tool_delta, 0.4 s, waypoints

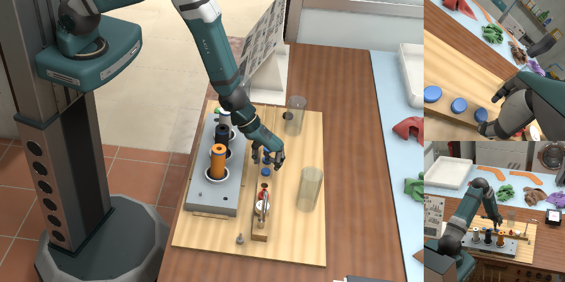R 186 1017 1059, 0 100 0, 91 0 -41, 28, tips 15 17 124, 15 76 126, 6 44 74. Base. Camera 1096, 2 66 75, 100 -3 0

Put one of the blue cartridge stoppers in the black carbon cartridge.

R500501526500500500490t500506500i500491500m500500500 B500500500
